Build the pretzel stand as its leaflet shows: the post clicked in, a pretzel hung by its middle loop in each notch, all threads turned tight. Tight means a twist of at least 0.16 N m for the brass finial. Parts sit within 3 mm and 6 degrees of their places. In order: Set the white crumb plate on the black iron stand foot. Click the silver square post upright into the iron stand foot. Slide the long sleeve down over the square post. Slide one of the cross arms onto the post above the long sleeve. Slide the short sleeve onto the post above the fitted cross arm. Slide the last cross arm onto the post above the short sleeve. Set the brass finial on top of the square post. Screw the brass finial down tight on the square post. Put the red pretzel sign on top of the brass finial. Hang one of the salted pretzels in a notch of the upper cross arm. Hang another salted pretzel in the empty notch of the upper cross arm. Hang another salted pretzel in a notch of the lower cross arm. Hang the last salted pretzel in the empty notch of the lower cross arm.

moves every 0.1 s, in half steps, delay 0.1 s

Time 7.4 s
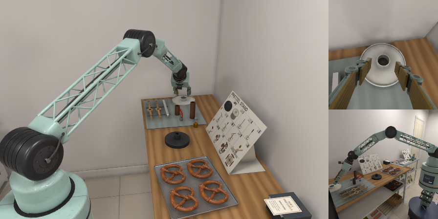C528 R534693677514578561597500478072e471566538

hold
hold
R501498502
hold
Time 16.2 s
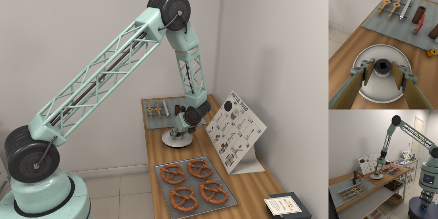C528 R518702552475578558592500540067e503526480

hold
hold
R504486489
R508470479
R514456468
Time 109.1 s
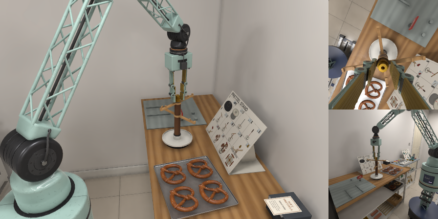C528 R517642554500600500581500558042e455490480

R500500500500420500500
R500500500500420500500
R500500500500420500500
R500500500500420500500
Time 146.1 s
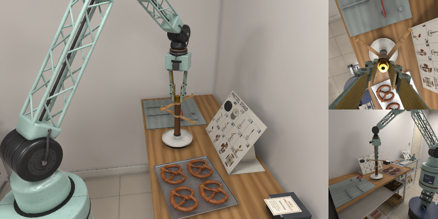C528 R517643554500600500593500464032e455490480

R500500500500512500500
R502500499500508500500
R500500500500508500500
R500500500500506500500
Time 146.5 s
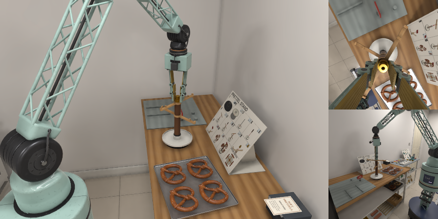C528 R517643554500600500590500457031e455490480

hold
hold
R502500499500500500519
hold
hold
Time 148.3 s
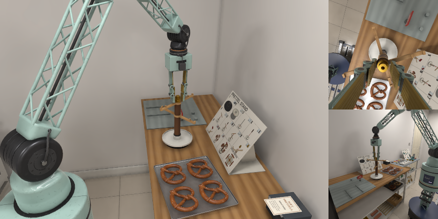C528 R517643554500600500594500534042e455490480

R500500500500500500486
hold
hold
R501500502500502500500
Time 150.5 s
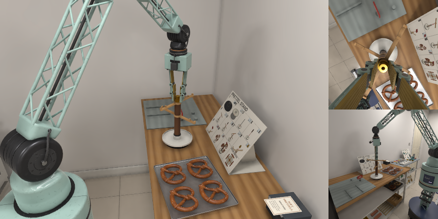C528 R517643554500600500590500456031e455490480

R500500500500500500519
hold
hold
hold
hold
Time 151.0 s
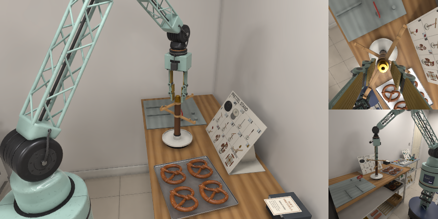C528 R517643554500600500590500456050e455490480

hold
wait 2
R500500500500466500492
R500500500500432500500
R500500500500420500500
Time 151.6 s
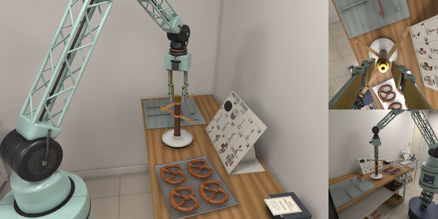C528 R517643554500600500598500480047e455490480

R500500500500420500500
R500500500500420500500
R500500500500420500500
R500500500500420500500
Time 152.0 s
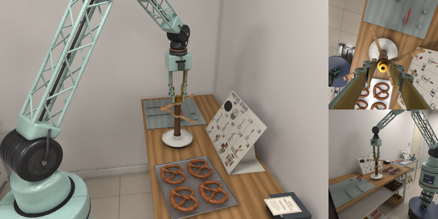C528 R517643554500600500591500541042e455490480

R500500500500420500500
R500500500500420500500
R500500500500418500500
R500500500500418500500
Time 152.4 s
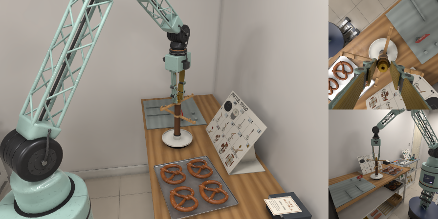C528 R517643554500600500550500586042e455490480

R500500500500420500500
R500500500500420500500
R500500500500420500500
R502500499500420500500
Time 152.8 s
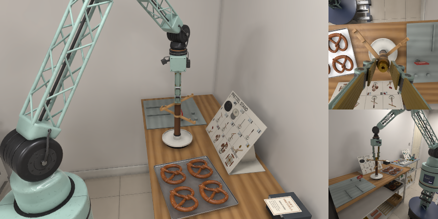C528 R517643554500600500491500600042e455490480

R502500499500420500500
R500500500500420500500
R498500501500420500500
R500500500500420500500
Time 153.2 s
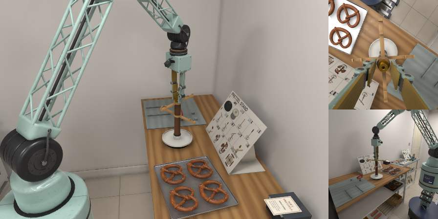C528 R517643554500600500435500576042e455490480

R500500500500420500500
R500500500500420500500
R500500500499420498500
R500500500499420498500
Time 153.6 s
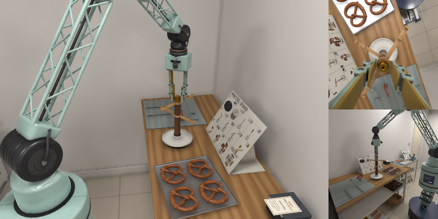C528 R517643554500600500403500524042e455490480

R500500500500420500500
R500500500500420500500
R500500500500420500500
R500500500500426500500
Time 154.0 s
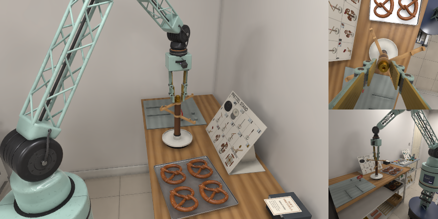C528 R517643554500600500407500464042e455490480

R500500500500454500500
R500500500500484500500
hold
R500500500500500500486
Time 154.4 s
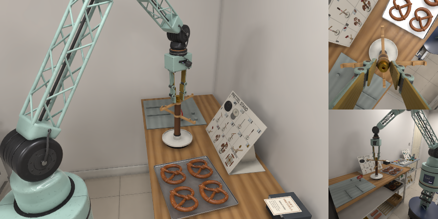C528 R517643554500600500417500445042e455490480

R500500500
hold
hold
hold
hold
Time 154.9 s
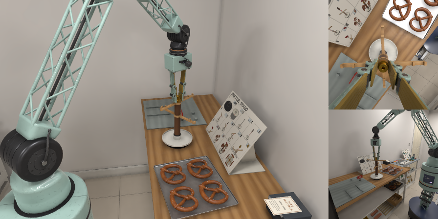C528 R517643554500600500417500445031e455490480

R501500502500500500496
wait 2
R500500500500536500500
R500500500500570500500
R501500502500582500500
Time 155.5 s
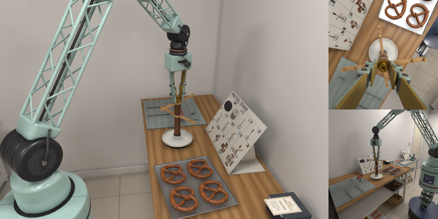C528 R517643554500600500406500467032e455490480

R501500502500582500500
R502502499500582500500
R502500499500582500500
R500500500500582500506
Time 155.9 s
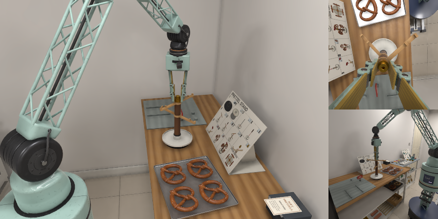C528 R517643554500600500404500528032e456490480

R501500502500582500505
R500500500500582500500
R502502499500582500500
R500502500499582498500
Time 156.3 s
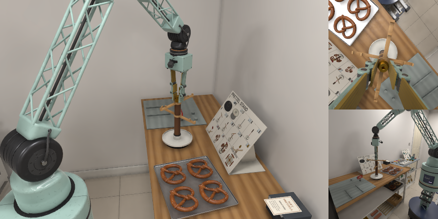C528 R517643554499600500438500579032e456490480

R500502500499582498500
R500500500500582500500
R500500500500582500500
R500502500500582500500
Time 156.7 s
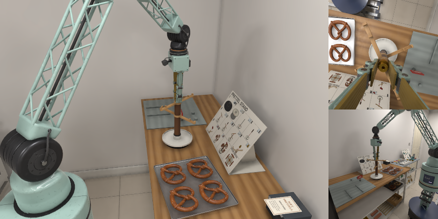C528 R517643554500600500495500600031e456490480

R500502500499582498500
R500502500500582500500
R498500501501582502500
R500500500500578500500
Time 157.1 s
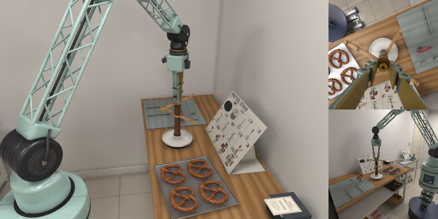C528 R517643554500600500554500584031e456490480

R501500502500556500500
R501500502500534500500
R501500502500518500500
R501500502502510499500
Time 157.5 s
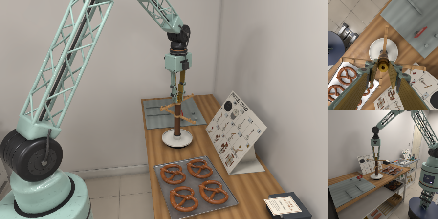C528 R517643554500600499576501565032e456490481

R501500502502508499500
R501500502500508500500
hold
R501500502500502500500
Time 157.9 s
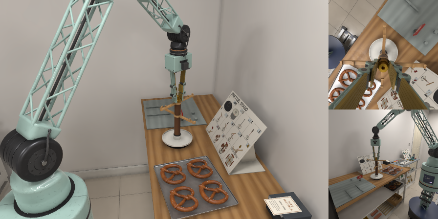C528 R517643554500600499579501561031e456490481

hold
hold
R501500502502534499500
R501500502502568499500
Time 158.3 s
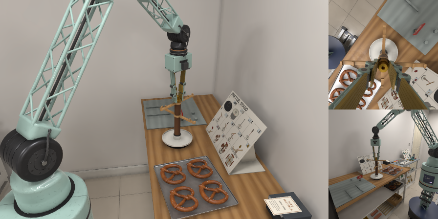C528 R517643554500600500585500552031e456490480

R500500500500578500500
R500502500498580501500
R501502502500582500500
R500500500500580500500
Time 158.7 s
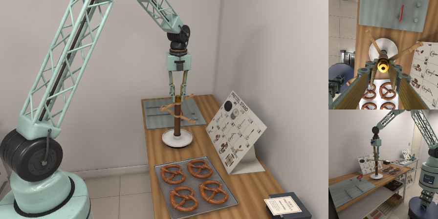C528 R517643554500600500600500495031e455490480

R502500499500564500500
R502500499500542500500
R500500500500522500500
R500500500500512500500
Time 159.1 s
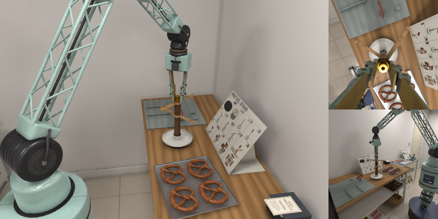C528 R517643554500600500592500461032e456490480

R500500500500510500500
R500500500500508500500
R500500500500506500500
hold
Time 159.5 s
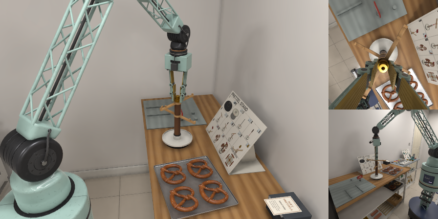C528 R517643554500600500590500456031e456490480

hold
R502500499500500500519
hold
hold
hold
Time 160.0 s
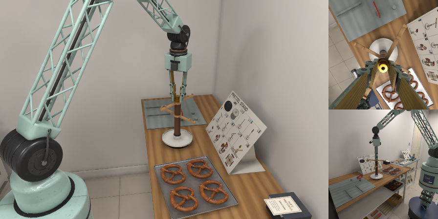C528 R517643554500600500590500456040e456490480

hold
hold
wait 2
R498500501500466500492
R498500501500432500500
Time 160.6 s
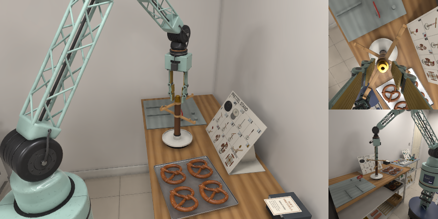C528 R517644554500600500591500459051e456490480

R500500500500420500500
R502500499500420500500
R500500500500420500500
R500500500500420500500
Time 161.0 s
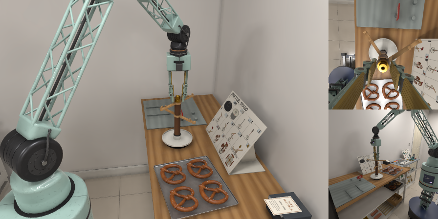C528 R517644554500600500598500518042e456490480

R500500500500422500500
R501500502500420500500
R501500502500420500500
R500500500500420500500
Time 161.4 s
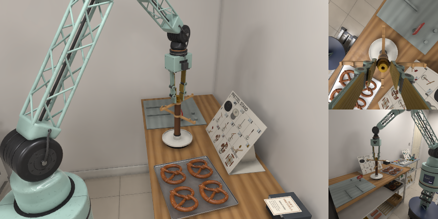C528 R517643554500600500570500572042e456490480

R500500500500420500500
R500500500500422500500
R500500500500422500500
R500500500500420500500
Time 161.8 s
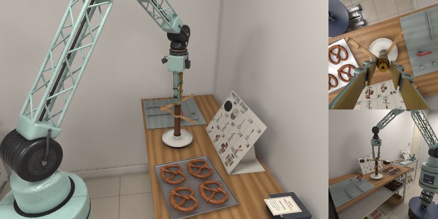C528 R517644554500600500516500599042e456490480

R500500500500420500500
R500500500500422500500
R500500500500422500500
R500500500500420500500
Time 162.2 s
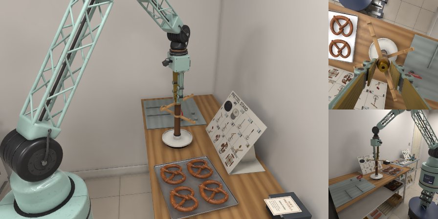C528 R517644554500600500457500590042e455490480

R500500500500420500500
R500500500500420500500
R500500500500422500500
R500500500500420500500
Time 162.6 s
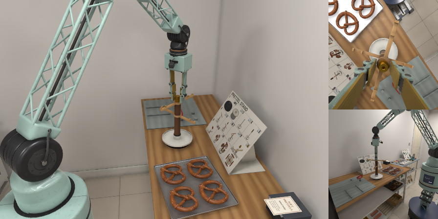C528 R517644554500600500412500548042e455490480

R500500500500420500500
R500500500500420500500
R500500500500422500500
R500500500500422500500
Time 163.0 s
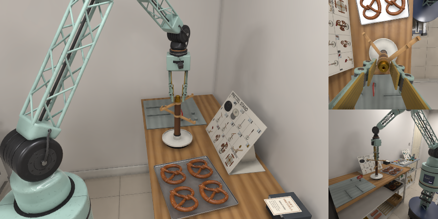C528 R517644554500600500401500489042e456490480

R500500500500420500500
R500500500500420500500
R500500500500420500500
R500500500500420500500
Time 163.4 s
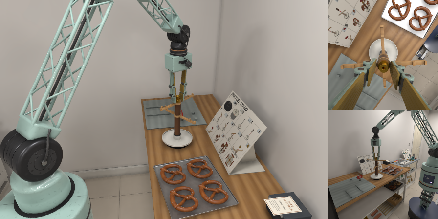C528 R517644554500600500425500434042e456490480

R500500500500422500500
R500500500500422500500
R500500500500420500500
R500500500500420500500
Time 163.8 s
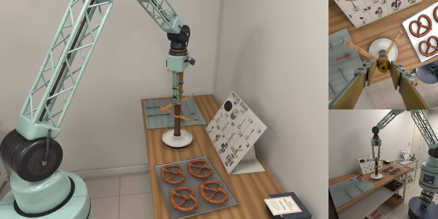C528 R517644554500600500476500403042e456490481

R500500500500420500500
R500500500500420500500
R500500500500420500500
R500500500500432500500
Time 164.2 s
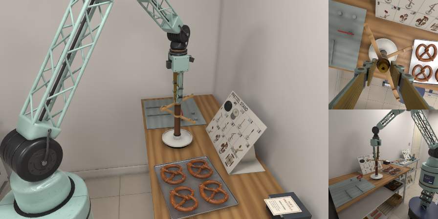C528 R517644554500600500537500407042e455490481

R500500500500462500500
hold
hold
R500500500500500500460
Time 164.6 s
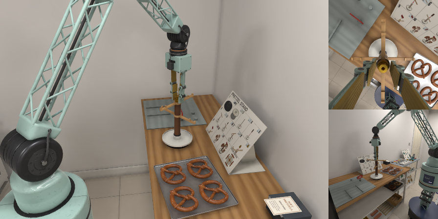C528 R517644554500600500558500419042e455490481

R500500500500500500460
R500500500500500500460
R500500500500500500460
hold
hold
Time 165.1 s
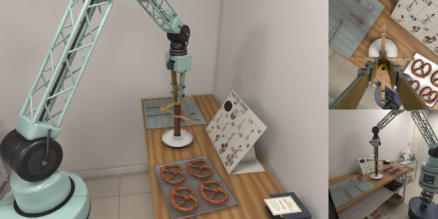C528 R517644554500600500559500419031e455490481

hold
hold
R500498500
R500496500
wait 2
R500498500500500500506
R500500500500506500500
R500500500500534500500
R500500500500566500500
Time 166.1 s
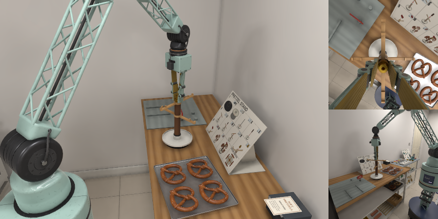C528 R517644554500600500555500416031e455490481

R499500498500580500500
R499500498500584500500
R500500500500582500500
R498500501500582500500
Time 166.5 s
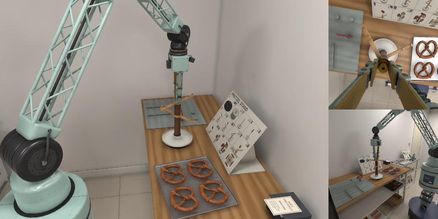C528 R517643554500600500498500400031e455490481

R500500500500582500500
R500500500500582500500
R501500502500580500500
R500500500500582500500
